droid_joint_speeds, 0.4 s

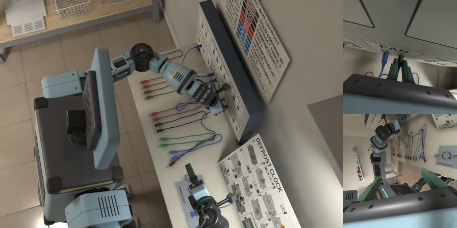R joints -17 109 53 110 -23 65 -165, 407 -232 388, 2 84 -55, 23 -54 -81, 110. L joints 105 22 -91 78 60 -69 62, 665 112 124, 50 -1 -87, 0 -100 1, 12. Torso joints 458. Base. Camera 257 -527 1623, 10 41 -91, 96 -29 -2

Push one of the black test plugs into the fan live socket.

[0.00, 0.00, 0.00, 0.00, 0.00, 0.00, 0.00, 0.00, 0.00, 0.00, 0.00, 0.00, 0.00, 0.00, 0.00, 0.79, 0.000, 0.000, 0.000, 0.000]
